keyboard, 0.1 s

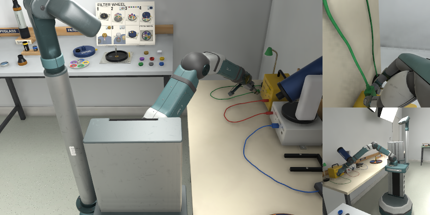R 448 798 1272, 71 71 1, -2 1 100, 6, tips 15 31 124, 16 60 125, 6 44 65. Base. Camera 843, -2 57 82, 100 3 0

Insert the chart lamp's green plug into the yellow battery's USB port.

> d1 x6
